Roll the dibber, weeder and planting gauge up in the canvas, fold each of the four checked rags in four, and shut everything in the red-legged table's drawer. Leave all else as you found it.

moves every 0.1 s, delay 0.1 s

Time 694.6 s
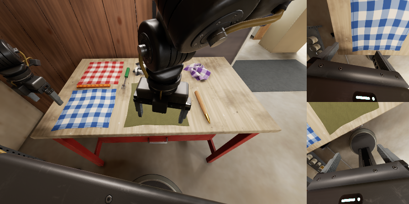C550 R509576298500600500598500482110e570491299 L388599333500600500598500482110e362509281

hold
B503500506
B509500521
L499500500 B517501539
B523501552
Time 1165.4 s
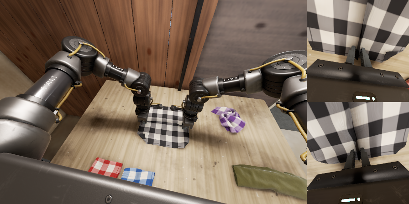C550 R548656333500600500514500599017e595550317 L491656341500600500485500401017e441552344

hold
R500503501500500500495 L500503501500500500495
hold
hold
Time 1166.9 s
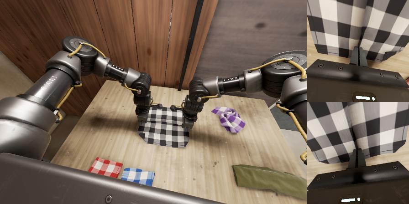C550 R548656333500600500514500599003e595550317 L491656341500600500485500401002e441551344

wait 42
R501502500 L500502501
R501499500 L500500501
R501495501500500500495 L499496500
R500491500e498489500 L499491500
R500487499e501487499 L500487499
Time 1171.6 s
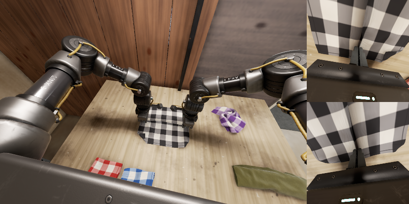C550 R548654333500600500514500599002e595547316 L491654341500600500485500401002e440550343

R500484500e500487499 L500484500e499485500
R501483500499501500500 L501483500
R501482500 L502482502500501500500
R502482499500502500500 L503482502500502500500
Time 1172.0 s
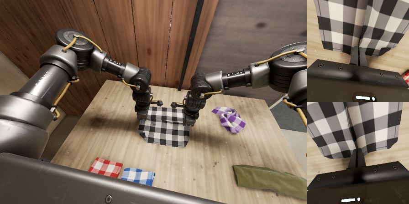C550 R549648333500600500515500599002e596542316 L491648341500600500485500401002e440545344

R503479500500502500500 L504478504500502500500
R504477499500503500500 L505477505500503500500
R504477499500503500500 L505477505500503500500
R505477499500503500500 L506477506500503500500
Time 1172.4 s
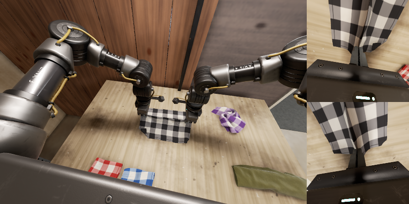C550 R550639333500600500518500598002e599536314 L493639343500600500482500402002e440538343

R505477499500503500500 L506477506500503500500
R505477500500504500500 L507477507500504500500
R506479500500504499500 L508479507500504500500
R507481500501504499500e504483494 L510481509501505500500
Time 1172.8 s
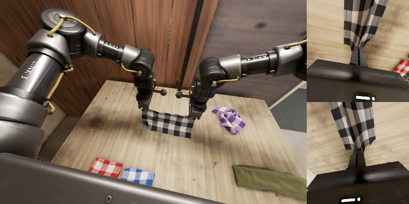C550 R552630333500600500523500597002e602529311 L496630346500600500477500403002e442532342

R508484501501505499500 L512484511502505499500
R510487502502506499500 L514487513502506499500e511488497
R511489503503507499500 L516489514503507499500
R512490502503507499500 L517490515503507499500
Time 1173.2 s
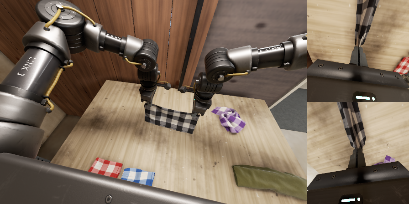C550 R556624333501600503530497595002e604524309 L501624350501600502470503405002e446527340

R512491502503507498500 L518491515503507498500
R512491503503507498500 L517491516504507498500
R512491503503507499500 L517491516504507498500
R512491502503507499500 L517491515504507499500
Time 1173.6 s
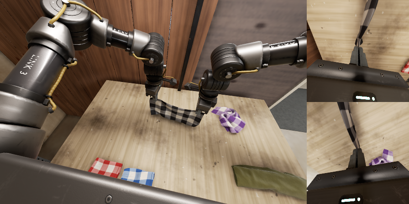C550 R561620334504600507539492592002e607522307 L508620357504600507460508409002e451525340

R512491502503507499500 L517490515503506499500
R511492502503506499500 L515492513503506499500
R509493502503505499500 L513493511503505499500
R506495502502504499500 L509495508502504499500
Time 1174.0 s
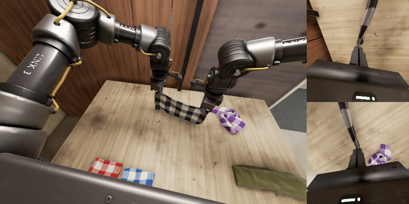C550 R565616335506599510547488587002e610519304 L514616363506599510453512413002e456524338

R504497501 L506496506
L502499503501501500500
R500499500
hold
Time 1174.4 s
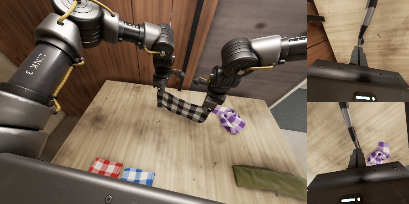C550 R567615335507599511550487586002e611519304 L516615365507599512450514414002e458523338

hold
hold
hold
hold
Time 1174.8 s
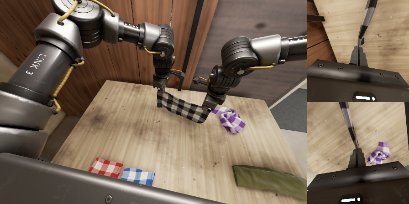C550 R567615336507599511550487586002e611519304 L516615365507599512450514414002e458523338

hold
hold
hold
R500502499501500500500 L500501499
